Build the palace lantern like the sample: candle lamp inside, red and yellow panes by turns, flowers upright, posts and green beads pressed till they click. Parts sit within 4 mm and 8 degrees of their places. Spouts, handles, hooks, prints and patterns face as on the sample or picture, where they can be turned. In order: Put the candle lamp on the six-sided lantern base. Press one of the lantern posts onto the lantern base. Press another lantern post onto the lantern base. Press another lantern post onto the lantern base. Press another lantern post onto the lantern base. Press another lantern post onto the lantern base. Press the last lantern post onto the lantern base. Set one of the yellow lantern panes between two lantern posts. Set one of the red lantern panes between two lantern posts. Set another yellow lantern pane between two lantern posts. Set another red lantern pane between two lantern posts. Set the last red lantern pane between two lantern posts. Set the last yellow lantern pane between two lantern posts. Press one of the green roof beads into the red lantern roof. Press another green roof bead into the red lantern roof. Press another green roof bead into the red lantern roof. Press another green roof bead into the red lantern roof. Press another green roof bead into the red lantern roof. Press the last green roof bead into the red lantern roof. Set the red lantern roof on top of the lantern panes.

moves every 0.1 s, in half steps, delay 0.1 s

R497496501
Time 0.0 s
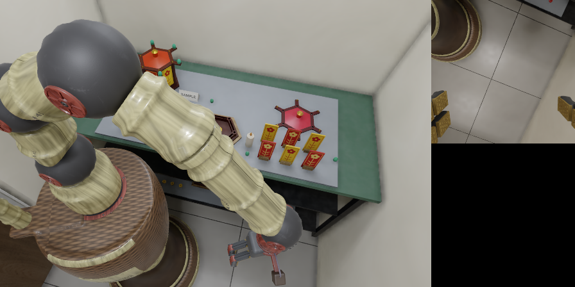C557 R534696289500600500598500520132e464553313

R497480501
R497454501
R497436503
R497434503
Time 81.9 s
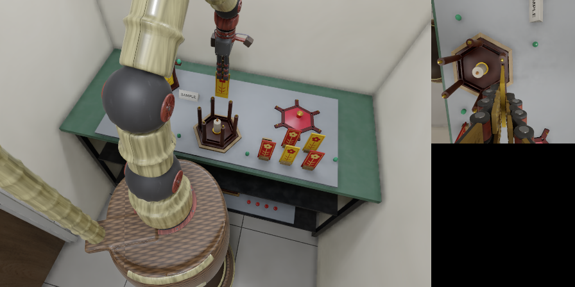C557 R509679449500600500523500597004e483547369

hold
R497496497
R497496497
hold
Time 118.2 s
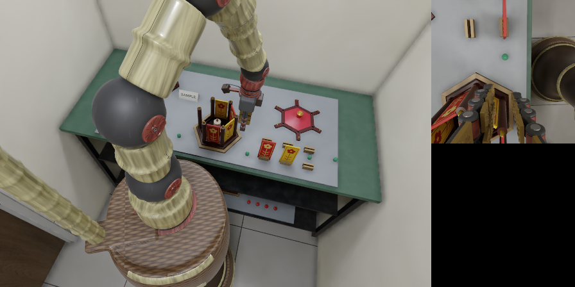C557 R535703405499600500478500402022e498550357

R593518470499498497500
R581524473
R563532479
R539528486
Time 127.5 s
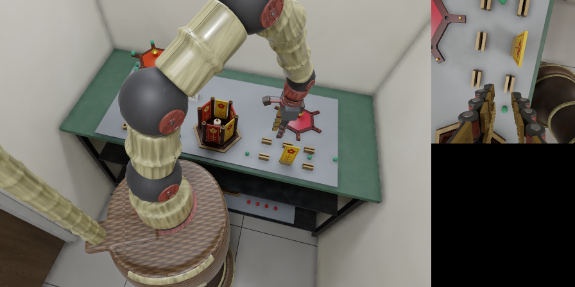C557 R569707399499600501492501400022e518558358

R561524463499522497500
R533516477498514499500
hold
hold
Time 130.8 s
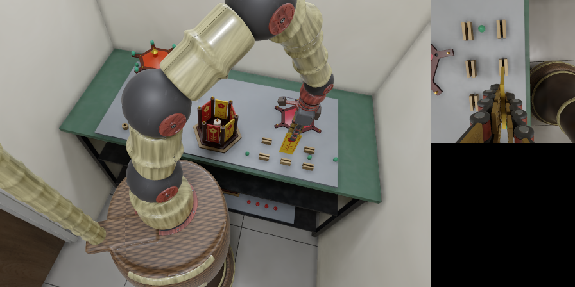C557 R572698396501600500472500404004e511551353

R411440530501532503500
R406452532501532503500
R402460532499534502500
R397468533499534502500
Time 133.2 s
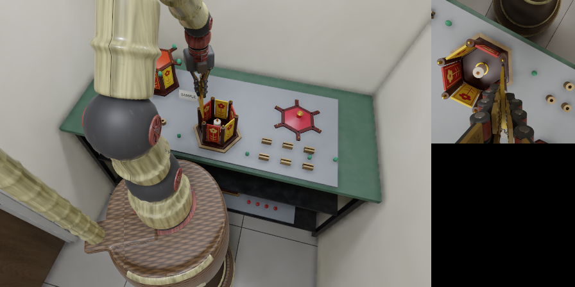C557 R488680427500600500404500472004e473540351

R501496498
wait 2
R501522498
R502550496
R502580496
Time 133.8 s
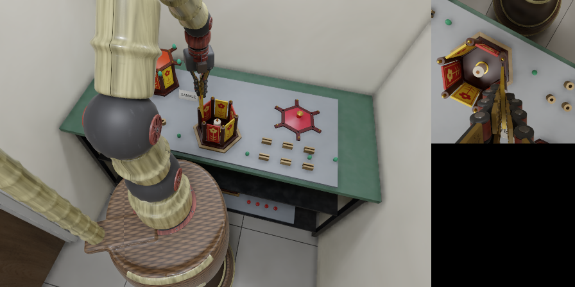C557 R488683427500600500404500472004e474542355

R499596497
R499604497
R500600496
R500572496
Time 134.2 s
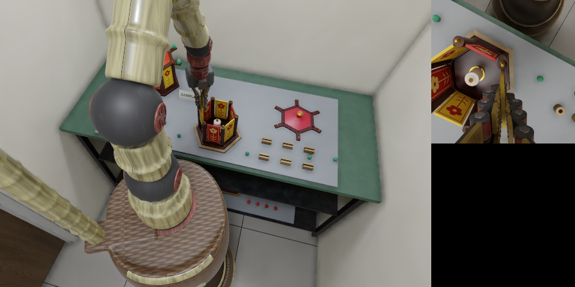C557 R488705427500600499404500472004e477551370

R500542496
R501522498
R500516496
R499506497
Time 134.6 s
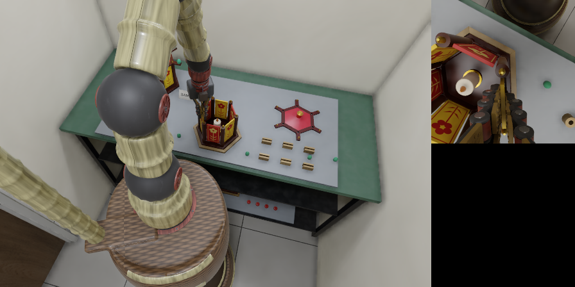C557 R489715427500600500404500472004e478555375

hold
hold
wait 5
R502504496
R502514496
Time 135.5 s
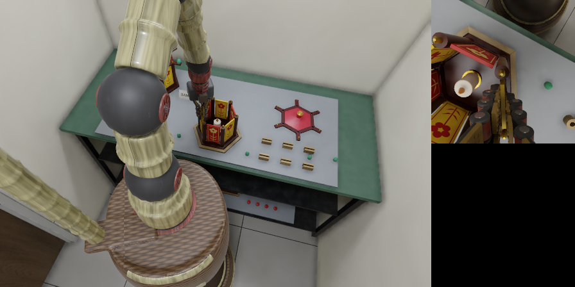C557 R489715427500600500404500472004e478556375

R499516497
R499512497500500500513
hold
R500500496
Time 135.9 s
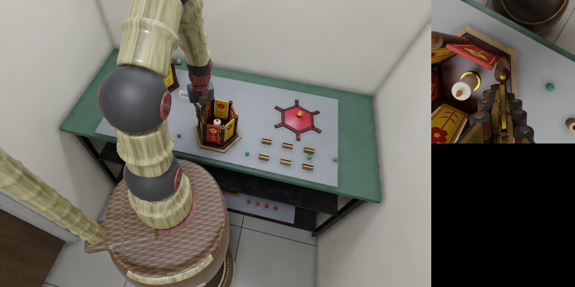C557 R489719427500600500404500472004e479558377

hold
hold
hold
R501492498
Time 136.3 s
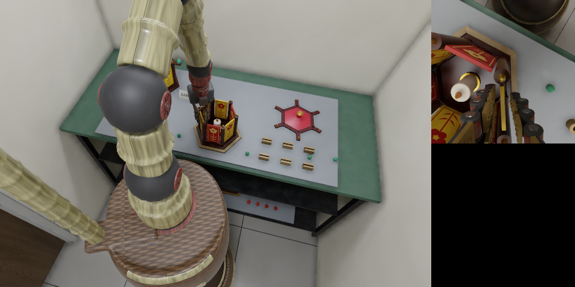C557 R489719427500600500404500472019e479558378

R499466497
R498438499
R494416498500496500500
R486414496500494500513
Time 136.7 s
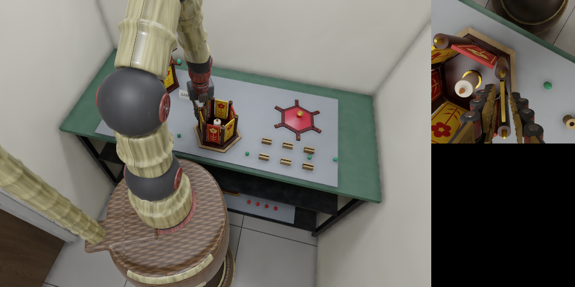C557 R488710427500600500404500471019e477551370

R457456495500490500500
R428510496498486499500
R418548498498484499500
R425564499499486502500
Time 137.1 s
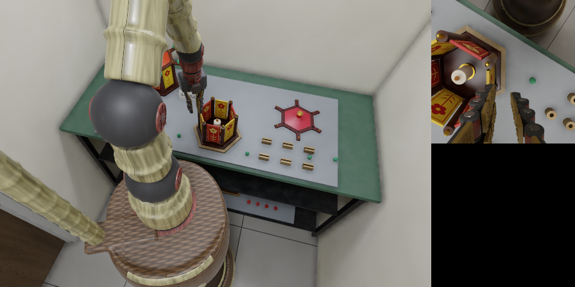C557 R478705426501600500407501463026e470550369

R437574495501486503500
R449582492501486503500
R464588493502488501500
R476592494502492501500
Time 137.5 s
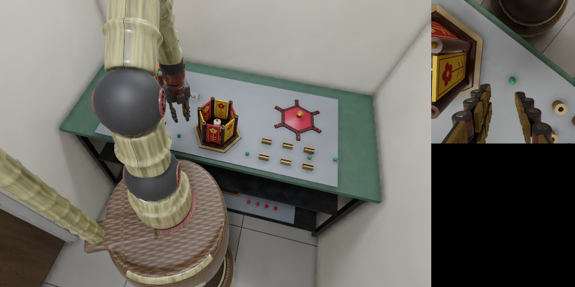C557 R465722426501600500411500454032e465561381

R486584496
R494568498501498503500
R499538497
hold
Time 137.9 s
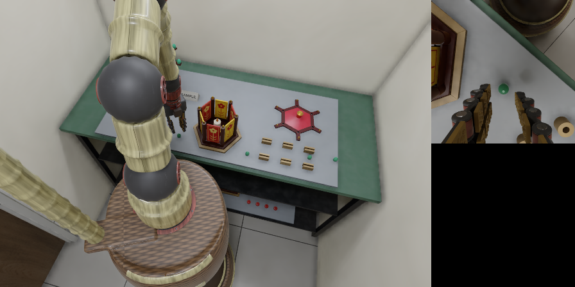C557 R462740426500600500413500451032e463572391

R502498496
hold
hold
hold
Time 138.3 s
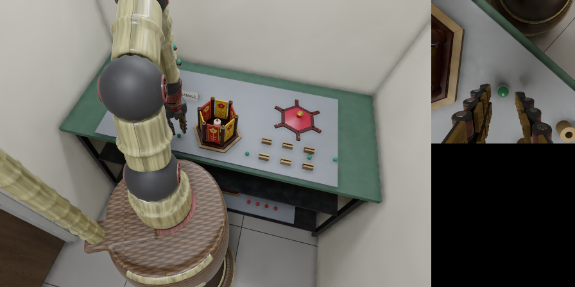C557 R462740425500600500413500451032e463572391

R502498501
hold
hold
hold
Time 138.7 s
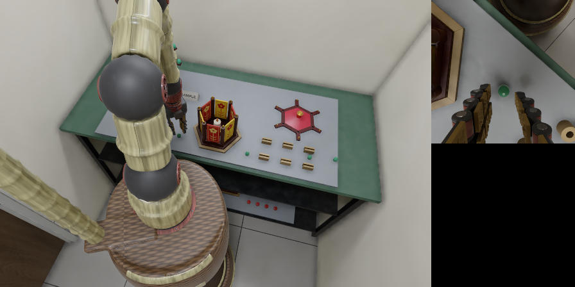C557 R462740426500600500413500451032e464572391

hold
R499522497
R496544494500500500497
R496540494
R497518497
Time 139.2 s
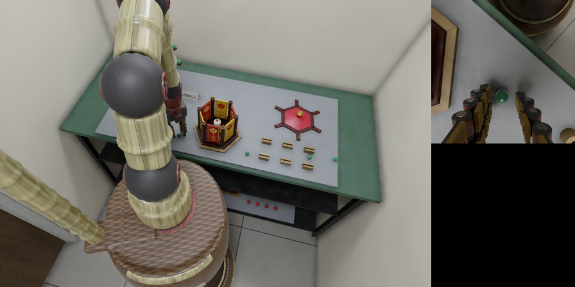C557 R461747425500600500413500451032e463578395

R499504497
hold
hold
R501498498500500500471
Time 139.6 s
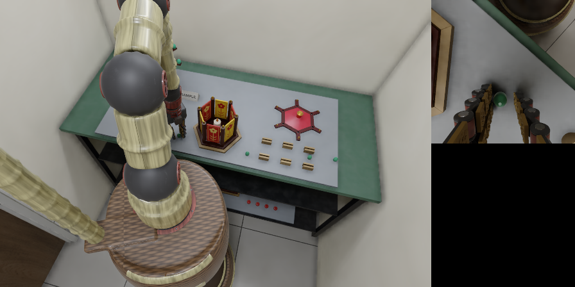C557 R461748425500600500413500451029e463578395

hold
hold
hold
hold
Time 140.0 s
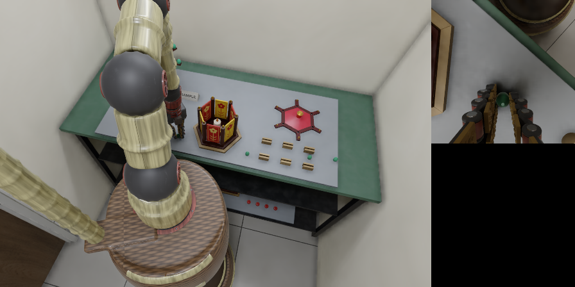C557 R461748425500600500413500451016e463578395

hold
R503492499
R503466499
R503436499
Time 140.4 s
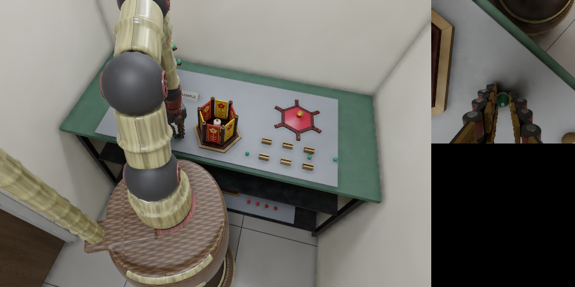C557 R461743425500600500413500451015e463576394

R506412500
R514398504
R523394507
R530396511
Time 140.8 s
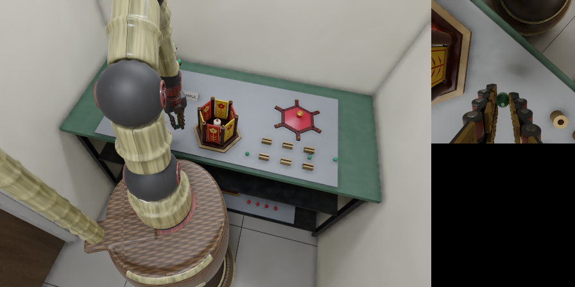C557 R464725426500600501413500451015e465561381

R543402516
R555410523
R571424528
R584440531
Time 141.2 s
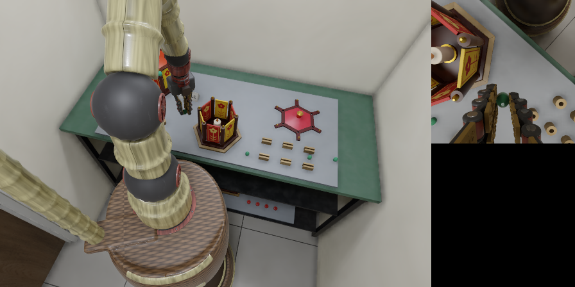C557 R475706431499600500413500451015e471551371

R594460535
R598476539
R603492539
R603504539
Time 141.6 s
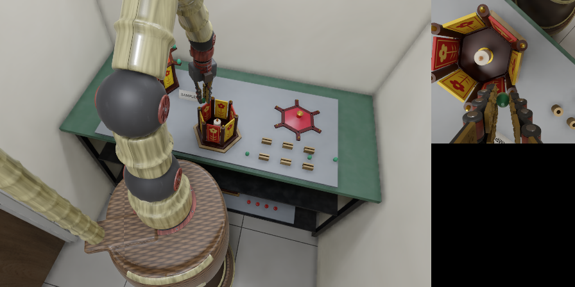C557 R496700439499600500413499451015e480551373

R601510538
R601512538
R601512538
R599512538
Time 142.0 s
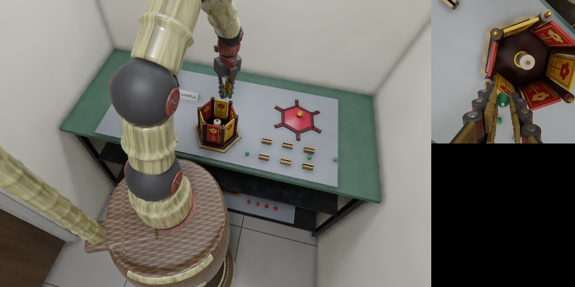C557 R521703449499600500413499451015e491558380

R599512538
R599512538
R599512538
R599512538
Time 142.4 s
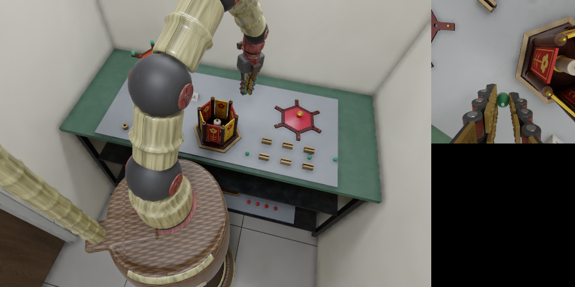C557 R540706456499600499413499451015e503566387

R599512538
R597512537
R597512537
R597512537
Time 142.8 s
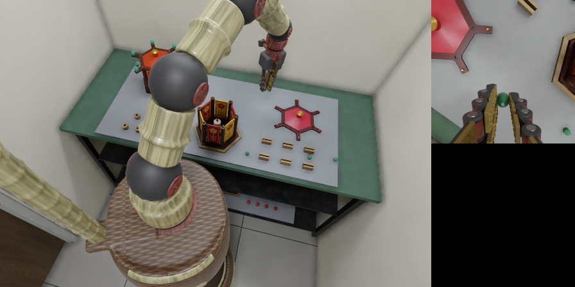C557 R562709465499600499413499451015e515578393

R597514537
R596518536
R594526535
R592534534
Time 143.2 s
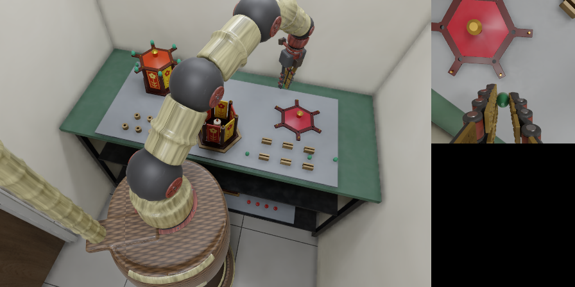C557 R583714473499600499413499451015e527595399

R584544533
R576552530
R560560523
R543564516
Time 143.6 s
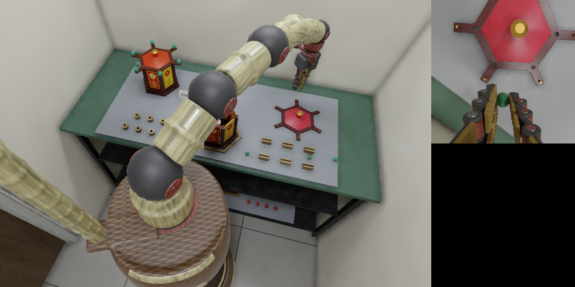C557 R602727480499600499413499451015e537620404

R530564511
R517564505
R506560500
R500536496e500584500
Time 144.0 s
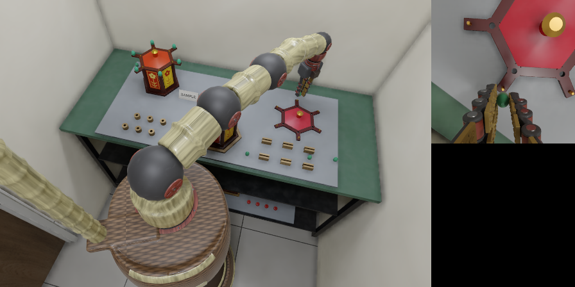C557 R606740482500600499413499451015e540641405

R498512495
hold
R492496492
hold
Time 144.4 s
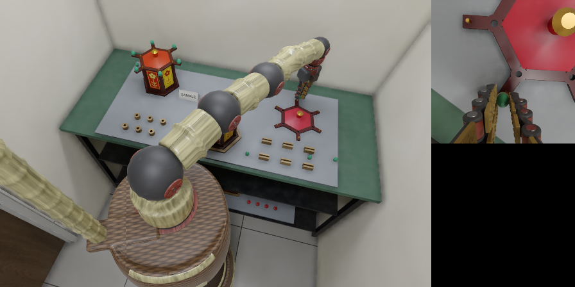C557 R606742482500600500413500451015e539645405

hold
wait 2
R493494491
R490494487
R492498488
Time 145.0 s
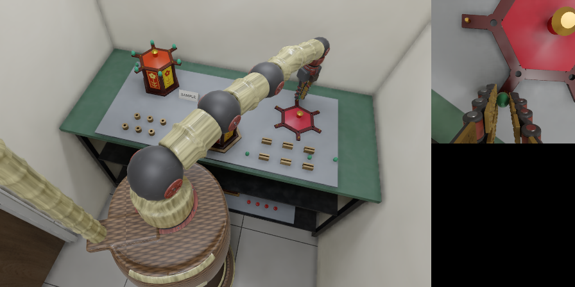C557 R606742482500600500413500451015e539643405

R493502491
R494508493
R495506496
R495506496
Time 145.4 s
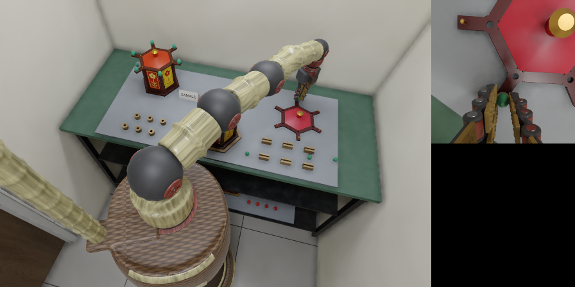C557 R606744481500600500413500451015e539644405

R494506493
R494504493
R495504491
R493510491
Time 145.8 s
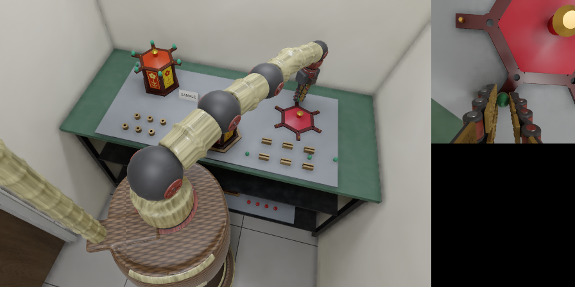C557 R606745481500600500413500451015e539646405

R493512491
R496494494
hold
hold
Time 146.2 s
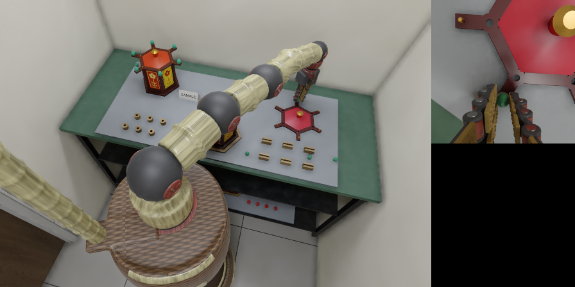C557 R606746482500600500413500451015e539647405

R494494493
hold
hold
R494494493500500500515
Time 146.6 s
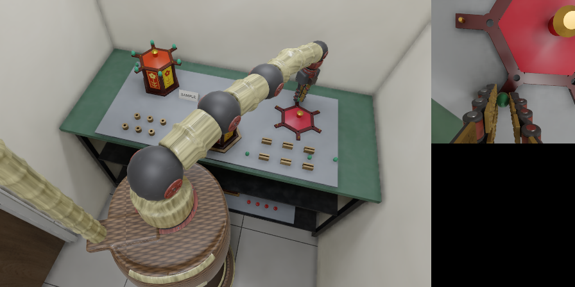C557 R606746482500600500413500451015e539646405

hold
hold
hold
hold
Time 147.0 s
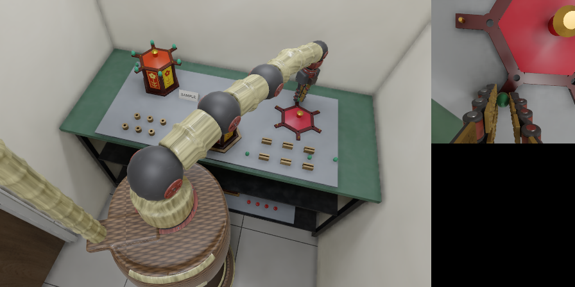C557 R606746482500600500413500451018e539647405

hold
hold
hold
R492486492
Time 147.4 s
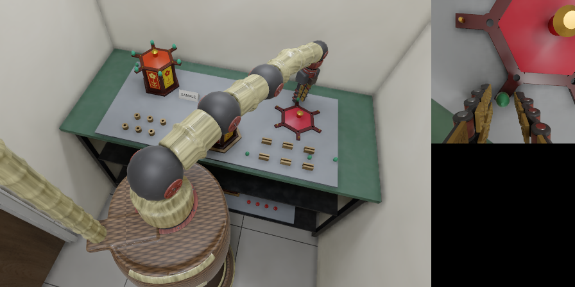C557 R606746482500600500413500451030e539647405

R492458492
R488432493
R466428494
R437444491
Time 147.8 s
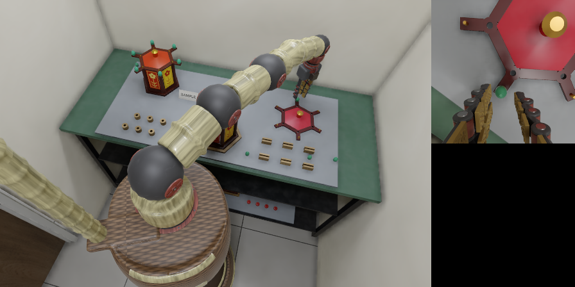C557 R603735481500600500413500451030e538631405

R416466493
R403488494
R395504492
R395506492
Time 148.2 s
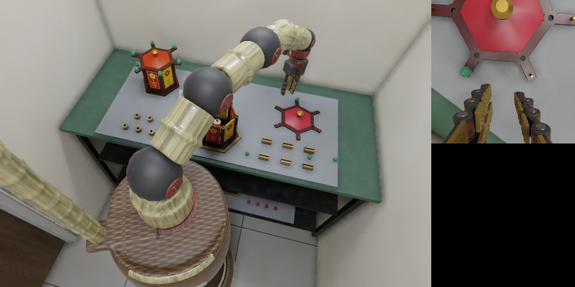C557 R583732480501600500413501451030e528612405

R396504493
R396504493
R395504492
R395504492
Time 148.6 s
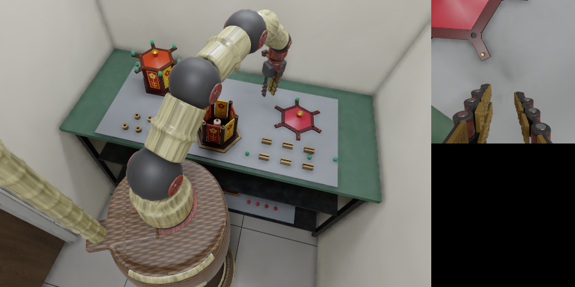C557 R560734480501600500413501451030e517603406

R396504495
R396504495
R396504493
R396504493
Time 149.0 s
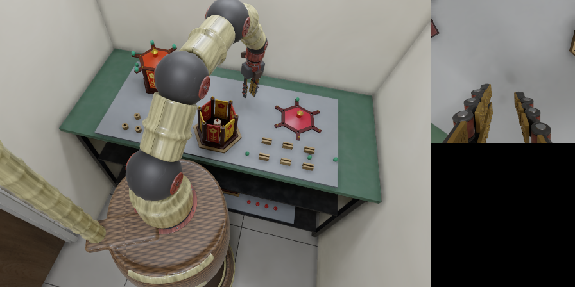C557 R534736479501600500413501451030e505597407

R396504493
R396506493
R396504495
R396504493
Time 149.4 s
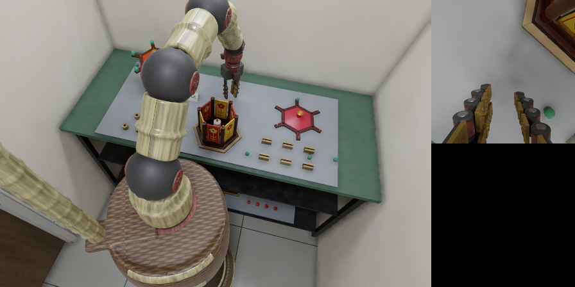C557 R515738478501600500413500451030e493593408

R405504494
R420504494
R450500496
R480498496
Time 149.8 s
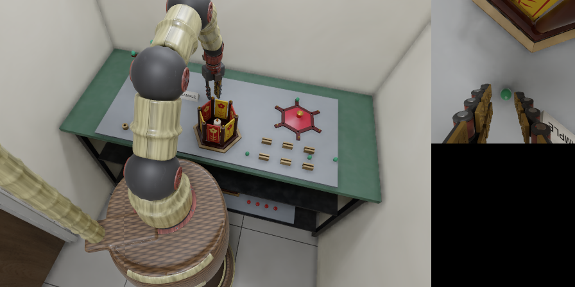C557 R498740478501600500413501451030e484592409

hold
hold
hold
hold
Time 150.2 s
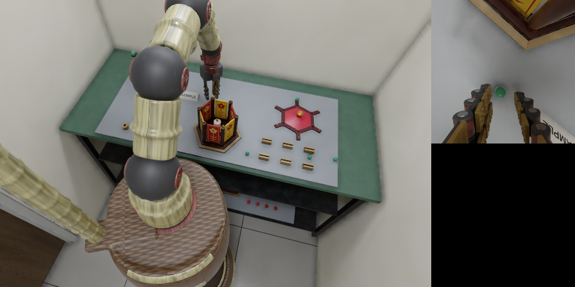C557 R498740478500600500413500451030e484592409

R497496497
Re500490520
R498496495
hold
R498494499
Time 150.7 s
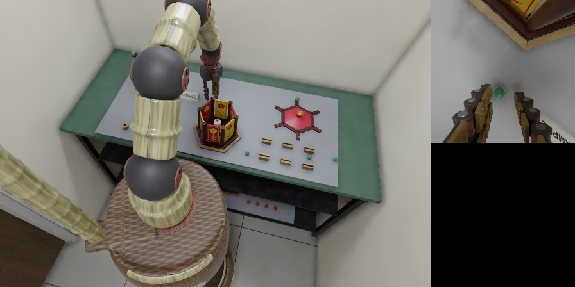C557 R497740478500600500413500451030e484591410

hold
R500500500
R501506503
R501520503
